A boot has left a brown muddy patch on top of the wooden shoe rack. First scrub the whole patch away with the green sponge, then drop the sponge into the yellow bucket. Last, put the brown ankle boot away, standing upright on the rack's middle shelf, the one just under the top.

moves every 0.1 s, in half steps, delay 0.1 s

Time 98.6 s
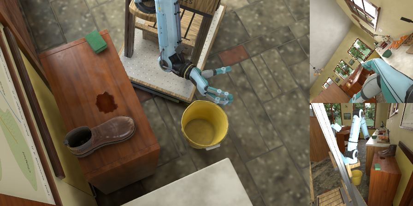C572 R570801366599487496493478403096t515488623i521606624m504606625r487607622l472604602e510748459

R501498502
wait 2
Re502496495
hold
Re504488485
R501500502e505486482
Re506482478
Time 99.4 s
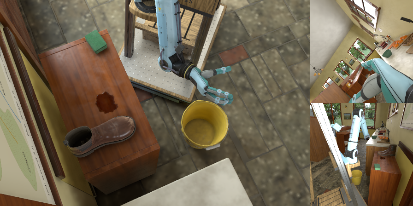C572 R570801366599487496493478403096t515488623i521606624m504606625r487607622l472604602e510747457

Re508482477
Re507480475
Re508478473
R499500503e508476468
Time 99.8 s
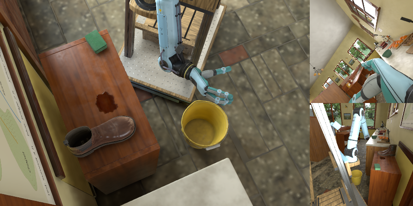C572 R570801366599487496493478403096t515488623i521606624m504606625r487607622l472604602e511744454

Re509476466
Re510474463
Re510474463
Re511474460
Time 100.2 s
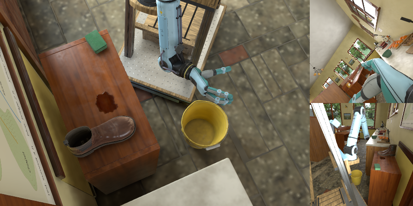C572 R570801366599487496493478403096t515488623i521606624m504606625r487607622l472604602e513740449

Re510474458
Re512474458
Re512476458
Re510478458
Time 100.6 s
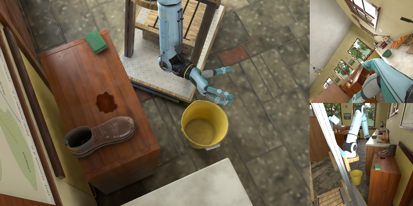C572 R570801366599486496493478403096t515488623i521606624m504606625r487607622l472604602e514736442

Re510480458
Re509480459
R501498502e509480461
Re509482461
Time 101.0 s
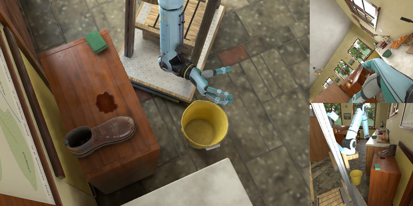C572 R570801366599487496493478403096t515488623i521606624m504606625r487607622l472604602e516733436

Re510484463
Re508484464
Re509486466
Re509486466
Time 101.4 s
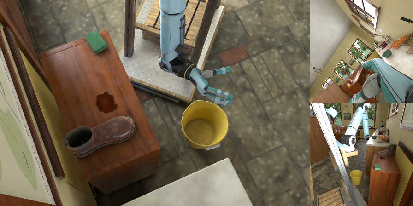C572 R570801366599486496493478403096t515488623i521606624m504606625r487607622l472604602e517730430

Re509488466
Re508488468
Re509490470
Re507490471
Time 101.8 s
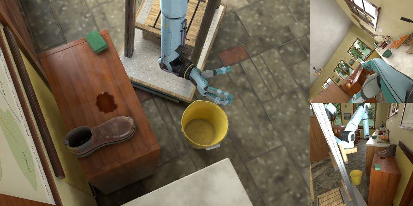C572 R570801366599486496493478403096t515488623i521606624m504606625r487607622l472604602e519728425

R501496502e508490473
Re508490473
Re508492473
Re507492475
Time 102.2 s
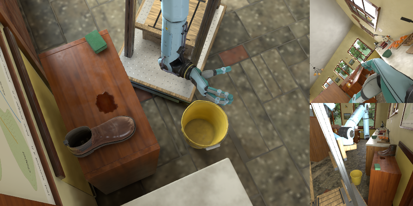C572 R570801366599486496493478403096t515488623i521606624m504606625r487607622l472604602e520727421

Re505494481
Re504496485
Re503496488
R499496503e504496489
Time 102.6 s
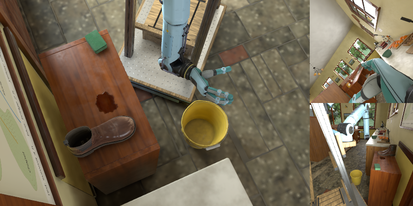C572 R570801366599486496493479403096t515488623i521606624m504606625r487607622l472604602e520726418

Re502496490
hold
Re500496496
hold
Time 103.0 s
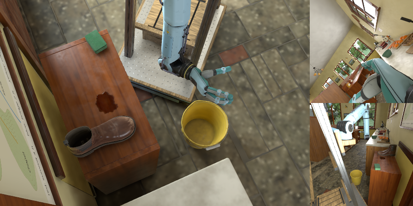C572 R570801366599486496493478403096t515488623i521606624m504606625r487607622l472604602e521726417

hold
hold
hold
R487506506505506502500
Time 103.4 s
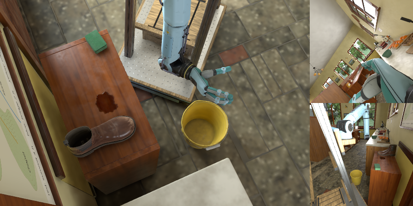C572 R570801366599486496493479403096t515488623i521606624m504606625r487607622l472604602e521725417

R473516507511512504500
R450528511518522505500
R436538513523528508500
R428542514527534508500
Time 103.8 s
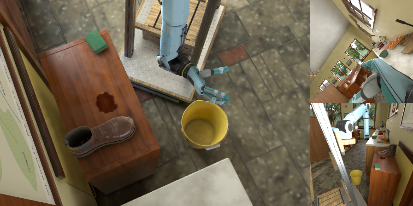C572 R566804367599489488487484402096t515488623i521606624m504606625r487607622l472604602e518725417

R427546516530536509500e482488503
R425546517530538509500e485488505
R425546517530538509500e487486506
R426544515530538509500
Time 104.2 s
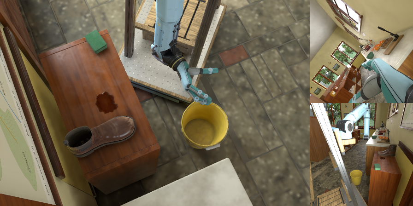C572 R554812368595496468468498405096t515488623i521606624m504606625r487607622l472604602e515723417

R428542514532538508500
R429542513533538510500
R430544515533538510500
R432542514533538510500
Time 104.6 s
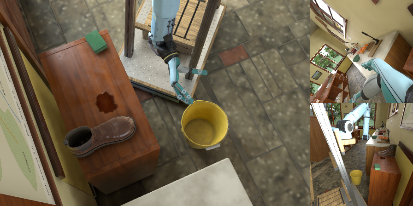C572 R542819369586508450450512414096t515488623i521606624m504606625r487607622l472604602e513721419

R432542514533538510500
R432540514531538511500e506480513
R432542514531538511500
R433540516530540509500
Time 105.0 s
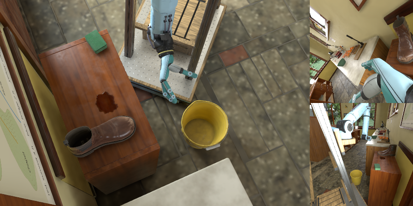C572 R531827371574521436433522429096t515488623i521606624m504606625r487607622l472604602e513718421

R431540517532540508500
R431538521532540508500
R432538523533538510500
R430538526533538510500
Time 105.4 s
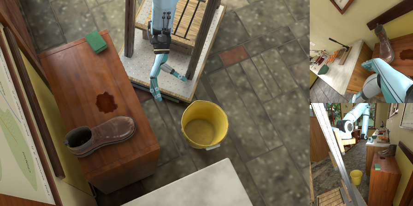C572 R520834373558536427419529449096t515488623i521606624m504606625r487607622l472604602e513715422

R429536528530538509500
R427536534530540509500e516488511
R427536538530540509500e519490509
R427534542532540508500e519490509
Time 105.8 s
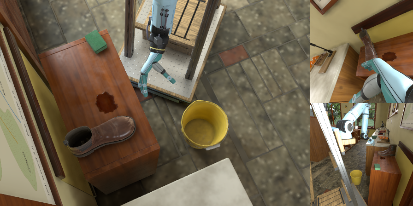C572 R508840377541550424409532472096t515488623i521606624m504606625r487607622l472604602e514713424

R424532546532540508500
R423530553530540509500
R422528557530540509500
R422526566530540509500
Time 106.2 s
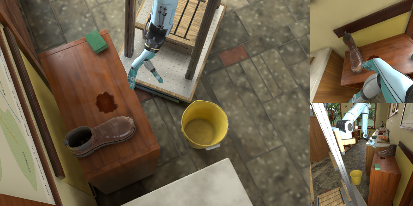C572 R496846384523564427405531497096t515488623i521606624m504606625r487607622l472604602e516713425

R419524574529542507500
R419522585529542507500
R419518594527542508500
R421514604527542508500
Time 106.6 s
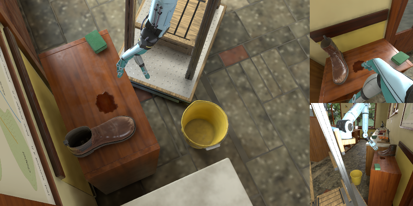C572 R482851396505575434406526522096t515488623i521606624m504606625r487607622l472604602e517713425

R420510613527542508500e509508496
R421506619527542508500e507508495
R420504624525542509500e501512491
R419504626525540509500e492518486
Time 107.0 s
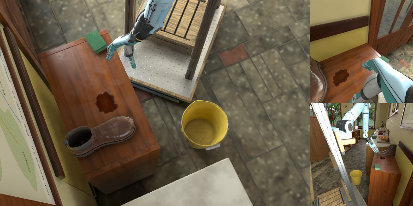C572 R470853414489584447413517546096t515488623i521606624m504606625r487607622l472604602e517714424

R419506626525540507500
R419510624525542507500
R419516620525542507500
R420530608527540506500
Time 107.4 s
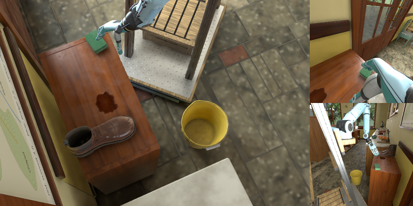C572 R457854433476589462425507565096t515488623i521606624m504606625r487607622l472604602e514718421

R422542592527538506500
R435550565522530506500
R450548541517522504500
R471534523510514502500
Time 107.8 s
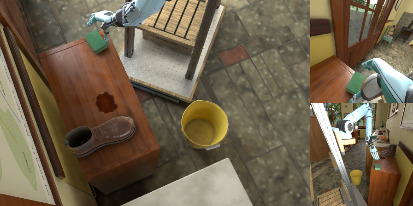C572 R445861448467592479438496579096t515488623i521606624m504606625r487607622l472604602e509730413

hold
hold
hold
hold
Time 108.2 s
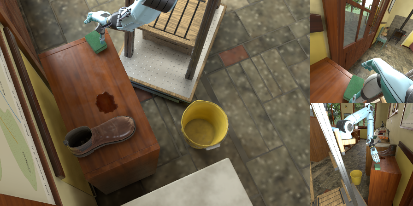C572 R442864450466593484442493581096t515488623i521606624m504606625r487607622l472604602e508734411

hold
hold
hold
R501498502
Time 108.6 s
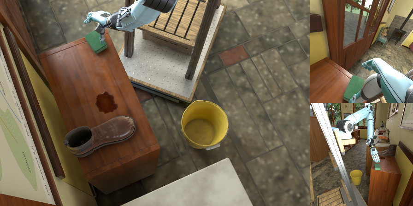C572 R442864450466593484442493581096t515488623i521606624m504606625r487607622l472604602e508734411

hold
hold
R498522505
R496548506
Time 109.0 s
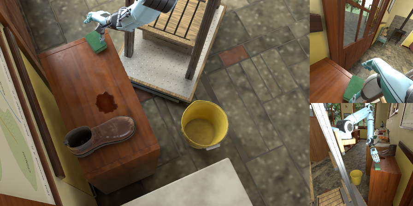C572 R442864450466593484442493581096t515488623i521606624m504606625r487607622l472604602e508734411

R492576508
R492590506
R493590503
R492582501
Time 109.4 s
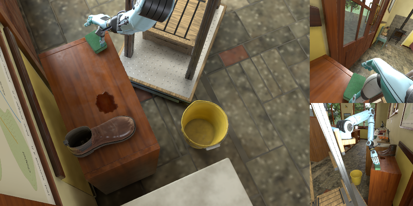C572 R441876451466593484442493581096t515488623i521606624m504606625r487607622l472604602e503748406

R493568499500498500500
R493556499
R496538500
R498520501500500500500
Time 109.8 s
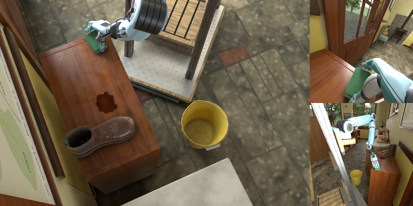C572 R440887450466593484442492581096t515488623i521606624m504606625r487607622l472604602e500758404

hold
Rt500502501i500499501m500498500r500498500l500499501
Rt500505501i500495501m500495500r500495500l500496502
Rt500508501i500492501m500492500r500492500l500494503
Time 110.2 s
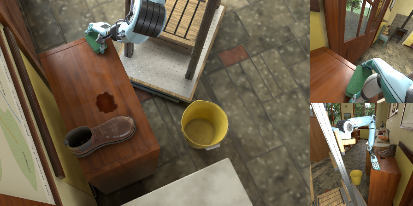C572 R440888450466593484442492581096t515489623i521605625m504605625r488606622l472604603e500759404

Rt500507501i500493501m500490500r500490500l500493504
Rt500506500i500494500m500495500r500495500
Rt500506500i500495500m500495500r500495500l501495502
Rt500506500i500495500m500495500r500495500l500499500
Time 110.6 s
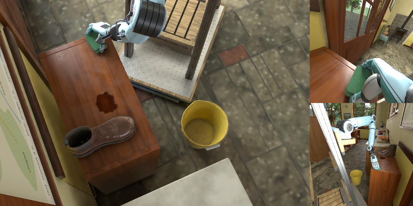C572 R440888450466593484442492581087t515495624i521596625m504597625r488597622l472596606e500759404

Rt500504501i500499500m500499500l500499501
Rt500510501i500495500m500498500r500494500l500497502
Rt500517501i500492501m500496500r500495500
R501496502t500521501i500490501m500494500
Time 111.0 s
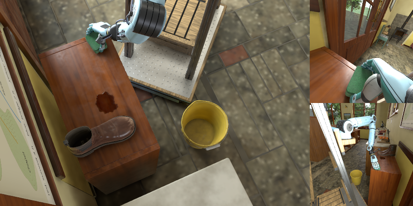C572 R440888450466593484442492581081t516498624i521594625m504595625r487593621l472594608e500759404

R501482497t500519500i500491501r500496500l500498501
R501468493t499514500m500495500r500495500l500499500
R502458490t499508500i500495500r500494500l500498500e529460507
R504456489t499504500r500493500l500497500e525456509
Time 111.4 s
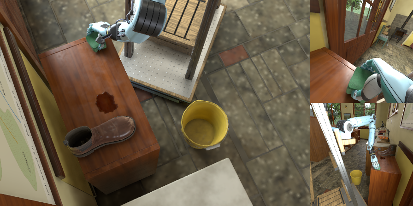C572 R440886450466593484442492581066t516508625i521588626m504591625r487591621l473589609e502755404

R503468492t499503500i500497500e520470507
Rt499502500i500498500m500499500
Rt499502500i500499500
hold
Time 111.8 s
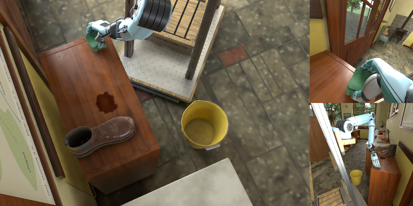C572 R440881448466593484442492581070t516504625i521588626m504590625r487587621l473586609e504751405

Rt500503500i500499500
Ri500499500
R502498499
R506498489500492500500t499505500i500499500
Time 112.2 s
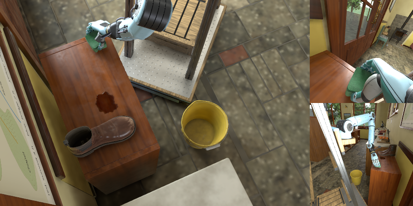C572 R440881448466593484442492581074t516501624i521589626m504591625r487587621l473586609e504751405

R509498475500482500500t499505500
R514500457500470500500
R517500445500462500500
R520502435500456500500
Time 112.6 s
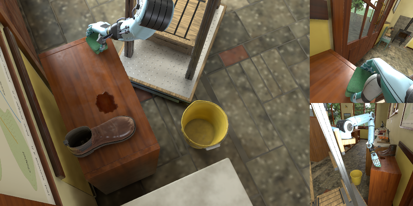C572 R441881444467593481434492575075t516500624i521590626m504591625r487587621l473586609e507751405

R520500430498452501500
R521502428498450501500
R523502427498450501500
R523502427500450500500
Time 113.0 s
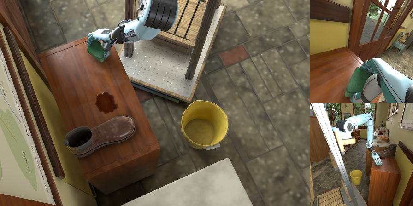C572 R444882433473593473417492556075t516500624i521590626m504591625r487587621l473586609e509751405

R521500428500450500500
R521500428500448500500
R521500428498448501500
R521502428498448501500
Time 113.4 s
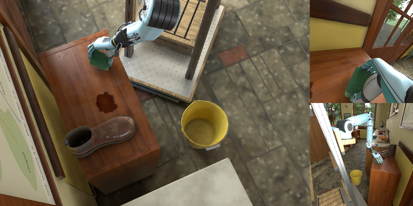C572 R448882421481593468406492532075t516500624i521590626m504591625r487587621l473586609e511750405

R519502429497450499500
R519502429499450498500
R519500429499450498500
R519500429500450500500e496502500
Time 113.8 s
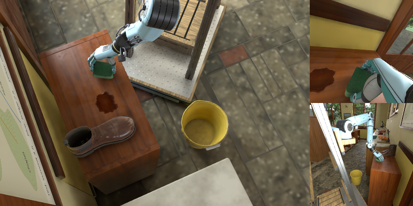C572 R451883410491593463400493505075t516500624i521590626m504591625r487587621l473586609e510750405

R520500426498450501500
R520500424498450501500
R520502426500450500500
R518510431500454500500
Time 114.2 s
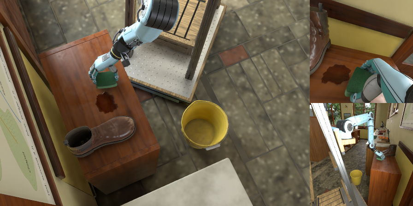C572 R454883398501593462403492479075t516500624i521590626m504591625r487587621l473586609e508751405

R517522438500460500500
R512532458500472500500
R509536475
R509528476
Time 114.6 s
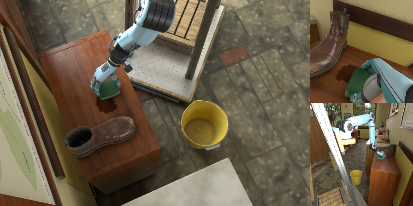C572 R457887389509593464409492459075t516500624i521590626m504591625r487587621l473586609e506754404

R514516468
R527506447e535504500
R535502430
R536500426
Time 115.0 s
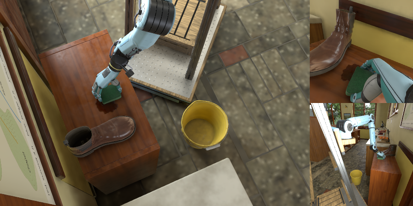C572 R459889383509593464410492458075t515500624i521590625m504591625r487587621l473586609e510756404

R524500435
R507500466
R488500503
R466498543
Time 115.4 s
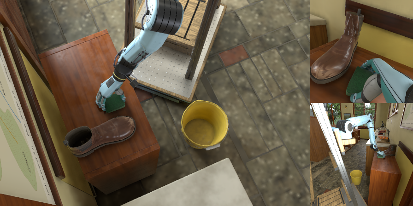C572 R462889374509593464410492458075t515500624i521590625m504591625r487587621l473586609e512755404

R452498571
R447498579e445512498
R456500569
R474500531
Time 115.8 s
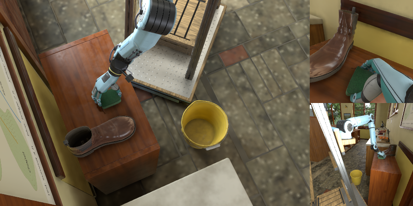C572 R456889383509593464410492458076t516500624i521590625m504591625r487587621l473586609e505756404

R493500488
R516498441
R528498409
R534498402
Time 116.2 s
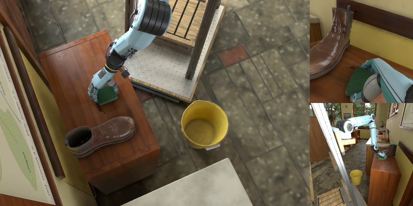C572 R454889382509593464410492458076t516500624i521590625m504591625r487587621l473586609e506756404

R528500418
R507500460
R485498506e491504499
R460500554e462504499
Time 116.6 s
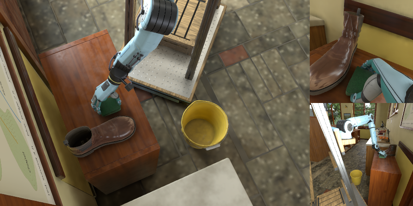C572 R458889370509593464410492458076t516500624i521590625m504591625r487587621l473586609e508756404

R445498585e445508500
R444500592
R452500575
R475500533
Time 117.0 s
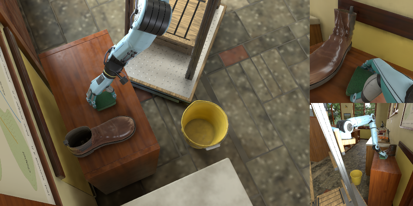C572 R450889381509593464410492458076t516500624i521590625m504591625r487587621l473586609e501757404

R494498485
R517498438
R530498409
R534498402
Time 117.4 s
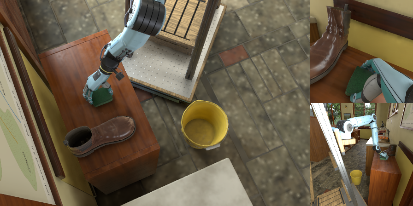C572 R449889379509593464410492458076t516500624i521590625m504591625r487587621l473586609e501756404

R527498421
R506498463
R485500506e485502500
R463500551e463504501
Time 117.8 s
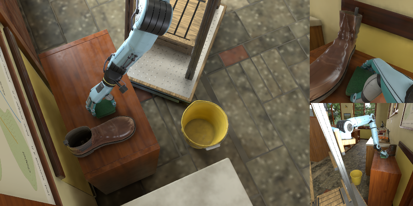C572 R452889368509593464410492458076t516500624i521590625m504591625r487586621l473586609e504756404

R450500576e449504498
R449500579e442506503
R457498562e451504504
R475498524e475500502
